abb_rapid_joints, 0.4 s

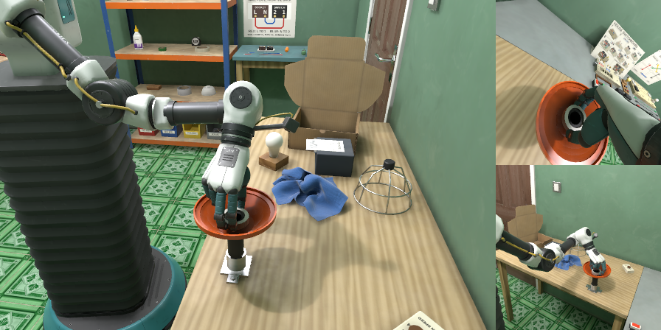R joints 39 16 54 -24 -100 98, 496 -487 139, 0 0 -100, -38 -93 0, 48, tips 16 15 124, 25 78 126, 6 78 126, -10 42 56, -22 41 51. Torso joints 448. Base. Camera 496 -1055 574, 4 87 -49, 100 -6 -1
MoveAbsJ [38.6,16.4,53.7,-24.3,-100.2,98.2], vmax, fine, tool0;
g_MoveTo 48.2;
Set_thumb [16.5,14.6,124.4];
Set_index [24.6,77.5,125.5];
Set_middle [6.5,78.0,125.6];
Set_ring [-10.0,42.3,56.1];
Set_little [-21.7,41.5,51.3];
Set_torso [448.3];
Set_base [0.0,0.0,0.0];

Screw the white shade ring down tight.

MoveAbsJ [26.0,20.0,73.8,-17.6,-89.7,71.6], vmax, fine, tool0;
g_MoveTo 56.7;
Set_thumb [16.0,9.8,124.4];
Set_index [24.5,82.5,125.4];
Set_middle [6.5,82.8,125.7];
Set_ring [-10.0,41.3,56.1];
Set_little [-21.1,40.6,52.0];
Set_base [-0.1,0.0,0.0];
